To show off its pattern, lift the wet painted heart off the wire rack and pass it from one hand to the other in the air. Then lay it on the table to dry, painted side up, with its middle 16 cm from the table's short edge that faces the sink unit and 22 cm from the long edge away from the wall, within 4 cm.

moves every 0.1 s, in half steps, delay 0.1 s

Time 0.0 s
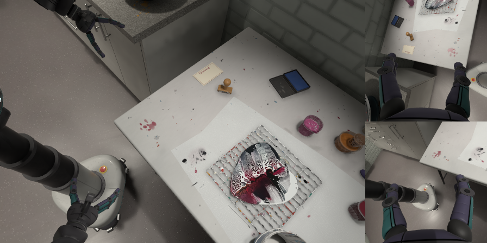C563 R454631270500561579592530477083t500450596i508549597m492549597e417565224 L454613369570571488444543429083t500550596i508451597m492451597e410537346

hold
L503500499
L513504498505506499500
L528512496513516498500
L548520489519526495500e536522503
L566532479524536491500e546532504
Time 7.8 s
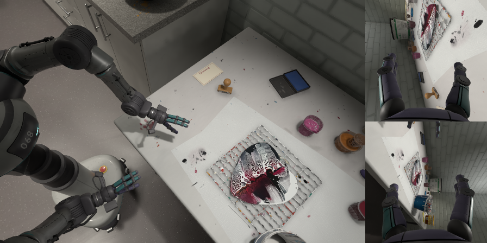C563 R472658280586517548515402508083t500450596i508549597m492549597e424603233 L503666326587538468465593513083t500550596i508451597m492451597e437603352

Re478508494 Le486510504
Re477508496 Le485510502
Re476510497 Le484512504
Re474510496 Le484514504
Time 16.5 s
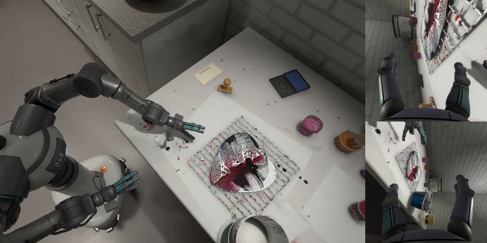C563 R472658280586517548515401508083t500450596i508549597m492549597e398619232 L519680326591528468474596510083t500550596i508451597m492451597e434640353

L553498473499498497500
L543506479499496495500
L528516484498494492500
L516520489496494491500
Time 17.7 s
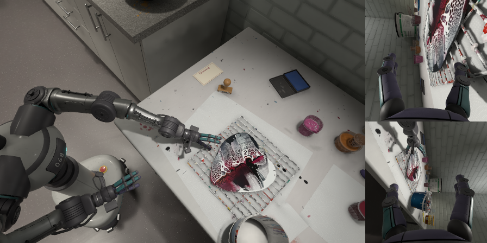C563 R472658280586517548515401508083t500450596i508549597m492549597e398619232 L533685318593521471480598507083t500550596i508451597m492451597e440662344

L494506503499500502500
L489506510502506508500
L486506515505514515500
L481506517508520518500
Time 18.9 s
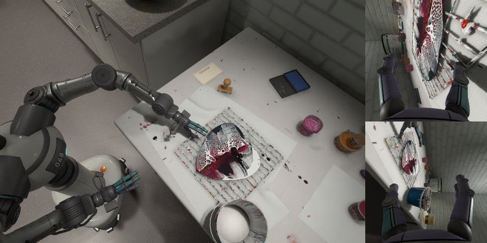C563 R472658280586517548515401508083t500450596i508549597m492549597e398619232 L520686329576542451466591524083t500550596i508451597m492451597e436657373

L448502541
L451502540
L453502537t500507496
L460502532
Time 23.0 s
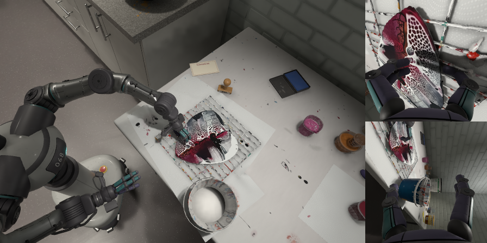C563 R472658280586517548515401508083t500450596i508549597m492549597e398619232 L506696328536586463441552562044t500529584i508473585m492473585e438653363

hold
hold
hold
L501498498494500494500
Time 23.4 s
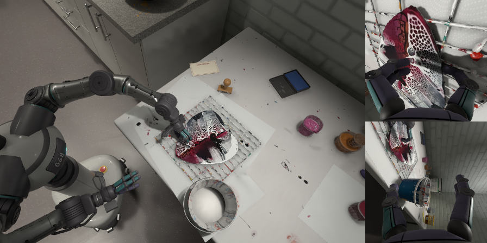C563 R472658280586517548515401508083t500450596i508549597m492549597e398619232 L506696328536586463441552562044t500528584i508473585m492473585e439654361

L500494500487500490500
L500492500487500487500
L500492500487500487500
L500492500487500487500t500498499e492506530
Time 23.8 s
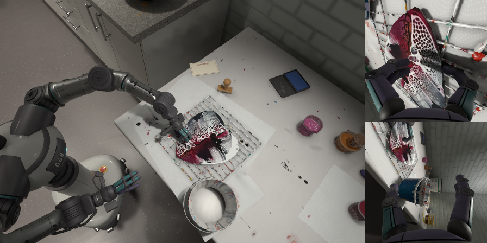C563 R472658280586517548515401508083t500450596i508549597m492549597e398619232 L507694328542580457445560558044t500528584i508473585m492473585e437653365

L499492502487500487500t500499499
L499492502488500488500
L499490502488500488500
L500488500487500487500t500499500
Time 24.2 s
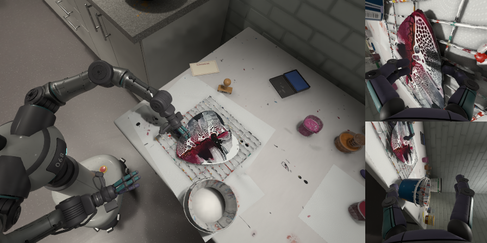C563 R472658280586517548515401508083t500450596i508549597m492549597e398620232 L507693328549572450450570552044t500528584i508473585m492473585e436654371

L499486502487500487500
L499486502488500486500
L499486502486500485500
L500484504481500482500
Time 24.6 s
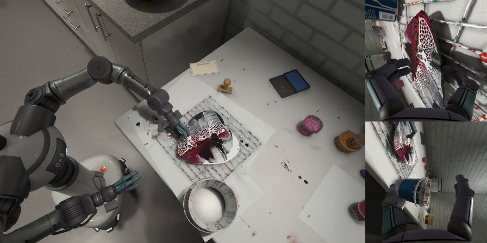C563 R472658280586517548515401508083t500450596i508549597m492549597e398620232 L507690328555561443458579544044t500528584i508473585m492473585e434654376

L500482504477498477500
L498480503474498473500
L498480503474498473500
L499482506474496473500
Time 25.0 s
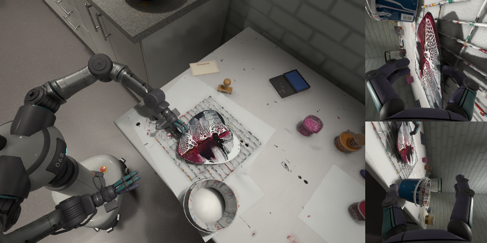C563 R472658280586517548515401508083t500450596i508549597m492549597e398620232 L507686328563543436470590531044t500528584i508473585m492473585e432659383

L498484503472496472500
L498484503472496472500
L500486504474494473500
L508486502478488475500
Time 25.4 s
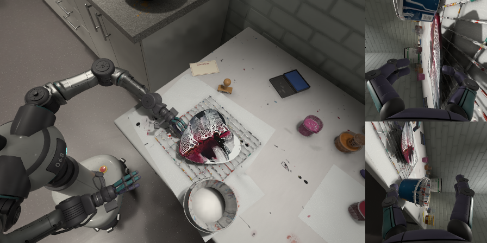C563 R472658280586517548515401508083t500450596i508549597m492549597e398620232 L507683329571516432488599512044t500528584i508473585m492473585e429671388

L515490498483480478500
L520494493489480487500
L521496492496482495500
L524498491498484499500
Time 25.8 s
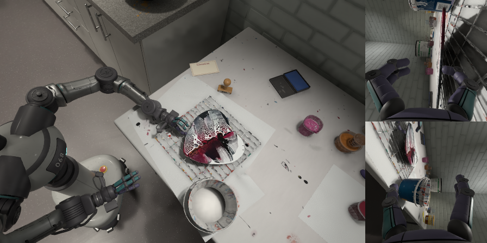C563 R472658280586517548515401508083t500450596i508549597m492549597e398620232 L510681329581497441503600498044t500528584i508473585m492473585e429680386

L524500491500484500500
L523498493500484500500
L523498493500484500500
L518500492501486503500
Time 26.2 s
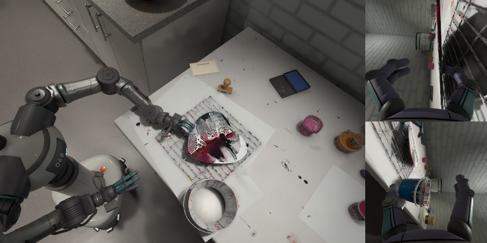C563 R472658280586517548515401508083t500450596i508549597m492549597e398620232 L515680327587496451503600498043t500528584i508473585m492473585e433676381

L516500493502488504500t500500501
L515500495502488504500
L514500496502488504500
hold
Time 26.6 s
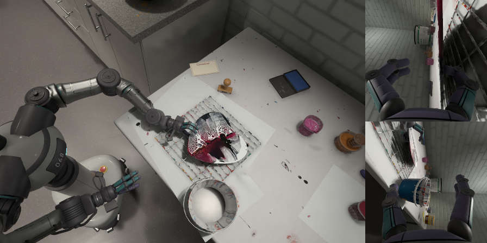C563 R472658280586517548515401508083t500450596i508549597m492549597e398620232 L519681326591499458501600500044t500528584i508473585m492473585e435672377

L503500499t500499499
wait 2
Lt500499500i500502500m500502500
L500502500i500505500m500505500
L501504498
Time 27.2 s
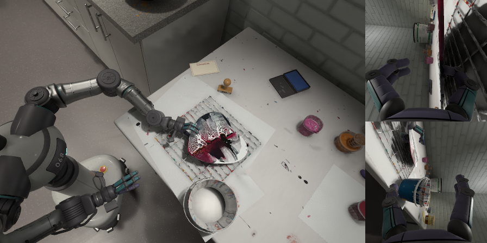C563 R472658280586517548515401508083t500450596i508549597m492549597e398620232 L520681326592500461500600500044t500528584i508473585m492473585e436671375

L501504498i500505500m500505500
Li500505500m500505500
L502502501i500505500m500505500
L502504501i500505500m500505500
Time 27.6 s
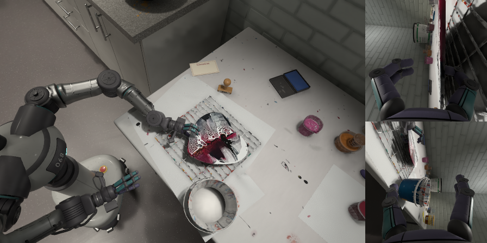C563 R472658280586517548515401508083t500450596i508549597m492549597e398620232 L520682326592500461500600500038t500528584i508479585m492479585e436672375

L503504499i500505500m500505500
L501502498i500505500m500505500
L501502498i500505500m500505500
L500504500i500505500m500505500
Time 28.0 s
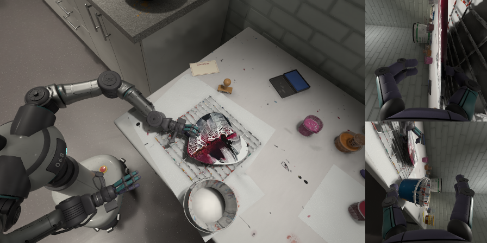C563 R472658280586517548515401508083t500450596i508549597m492549597e398620232 L520683326592500461500600500033t500528584i508484585m492484585e436673374

L502504501i500505500m500505500
Li500505500m500505500
L501502498i500505500m500505500
Li500505500m500505500
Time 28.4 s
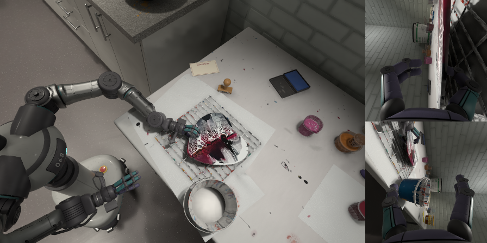C563 R472658280586517548515401508083t500450596i508549597m492549597e398620232 L521683326592500461500600500027t500528584i508489585m492489585e436673374

Li500505500m500505500
Li500505500m500505500
Lt500491499i500501499m500501499
Lt500483496i500504496m500504496
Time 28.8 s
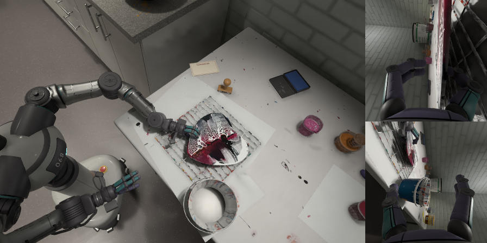C563 R472658280586517548515401508083t500450596i508549597m492549597e398620232 L521684325592500461500600500021t500528584i508495585m492495585e436674374

Lt500479491i500508493m500508493
Lt500480488i500511491m500511491
R499498506501500498500t500503500i500497500m500497500 L500498500t500487493i500508494m500508494
R498494515504498493500t500506500i500494500m500494500 L500496500t500487494i500511494m500511494
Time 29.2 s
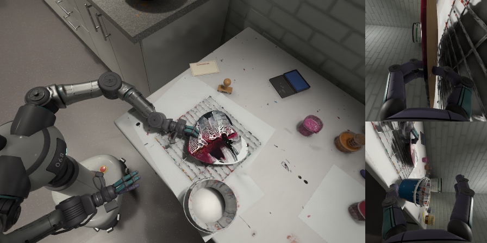C563 R472658280586517548515401508083t500450596i508549597m492549597e398620232 L521684325592500461500600500002t500513580i508500581m492500581e437674374

R497492524506496490500t500509498i500491498m500491498 L500488500t500487494i500512493m500513492
R497492528506494490500t500511494i500490494m500490494 L500476500t500486493i500514492m500514491
R497492528508494491500t500510492i500489491m500489491 L499464502t500485490i500514489m500515488
R495490527509494489500t500509491i500489490m500489490 L497456501
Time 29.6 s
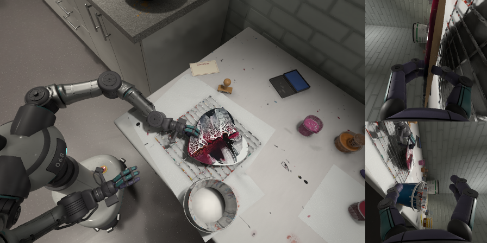C563 R471657285586511550509401505068t500460595i508539595m492539595e400620233 L521681325592500461500600500000t500512582i508500584m492501584e437672374

R495490527507494488500t500509492i500490492m500490492 L496450500498500496500
R497490528507494488500t500509495i500497496m500497496 L493442500496500491500
R497492528507494488500t500502497i500497498m500497498 L488436505494500483500
R498492527509494489500t500501499i500498499m500497499 L484430504491500476500t500484488i500514487m500514485
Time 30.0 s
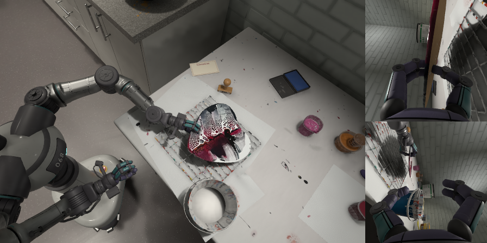C563 R471655291584501554501400500044t500471585i508527585m492527585e404621235 L520671326592497461503600499000t500512583i508501585m492501585e436665375

R497492528508494491500t500502500 L475430506489502475500
R497492528506494490500i500498500m500498500 L464440506492506479500
R497490528507494488500 L452456511493510484500
R498490527507494488500 L442470515496514491500
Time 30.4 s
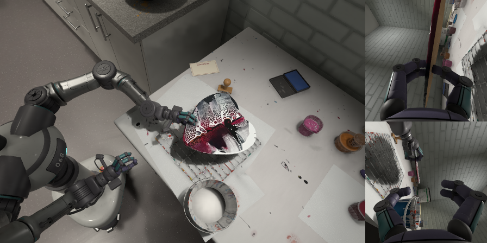C563 R470653296582492557494400495040t500473584i508525585m492525585e408622238 L516659327590482461517598493000t500512583i508501585m492501584e434664380

R498492527509494489500 L435478515498516496500
R497492528508494491500 L433482516499518497500
R497492528506494490500 L433482516499520497500
R497492528507496488500 L433482516498520496500
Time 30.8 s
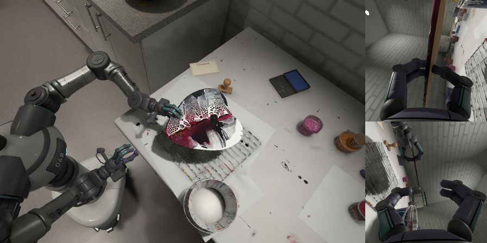C563 R470651303578481560486402488038t500475584i508524585m492524585e412624241 L502652330584476451521597488000t500512583i508501585m492501584e427663391

R498492522508496491500 L445486511499514497500
R497496512 L471492506499508497500t500484489m500514484
hold
hold
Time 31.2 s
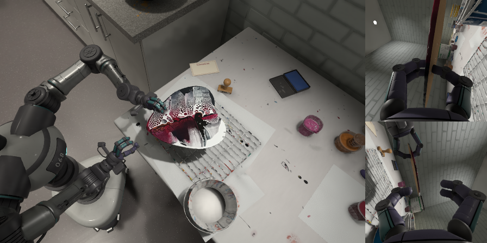C563 R470650307574474562480403483038t500475584i508524585m492524585e415626244 L491649333578474442521597485000t500512583i508501585m492501584e419663398

hold
R521498515t500501500i500497500m500497500
R542498532498502499500t500503500i500495500m500495500
R550500541500504500500t500503500i500495500m500495500
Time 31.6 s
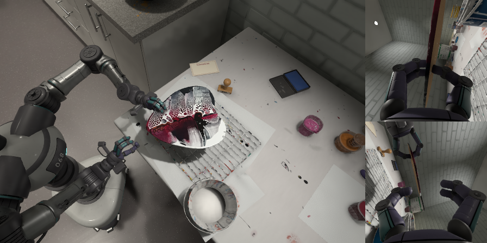C563 R470649308574474562480403483038t500475584i508524585m492524585e416626245 L491649332577474442521596485000t500512583i508501585m492501584e419664398

R547500539500504500500t500504500i500495500m500495500
R541500533i500495500m500495500
R535500528500502500500t500503500i500495500m500495500 Lm500515483
R524500519t500503500i500495500m500495500
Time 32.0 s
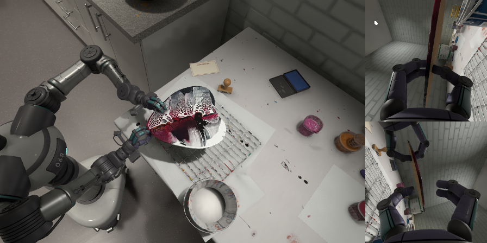C563 R481649317576474560480403484028t500479584i508518585m492518585e421629254 L491650333577474442521596484000t500512583i508501585m492501584e420664398

R512498512t500503500i500495500m500495500
R504498505t500504500i500495500m500495500
Rt500504500i500495500m500495500
Rt500504500i500495500m500495500
